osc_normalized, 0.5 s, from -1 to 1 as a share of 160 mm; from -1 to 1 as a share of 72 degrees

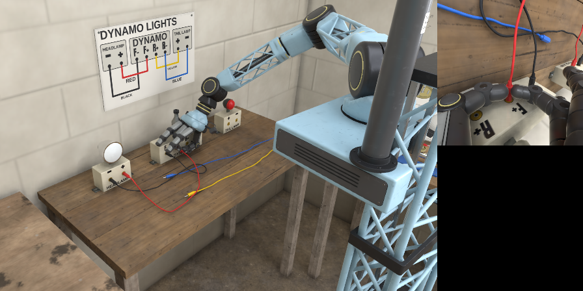R 755 104 888, 1 60 -80, -12 79 60, 3, tips 0 -15 157, 30 95 176, 0 11 160, -30 95 176. Base. Camera -369 865 1692, 66 -56 -50, -64 -77 3

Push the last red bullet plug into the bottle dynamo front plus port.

[-0.018, -0.019, 0.019, 0.000, 0.000, 0.000, 0.92, 0.000, -0.083, 0.039, 0.000, 0.000, 0.000, 0.000, 0.133, 0.074, 0.000, 0.006, -0.005, 0.000, 0.000, 0.000]
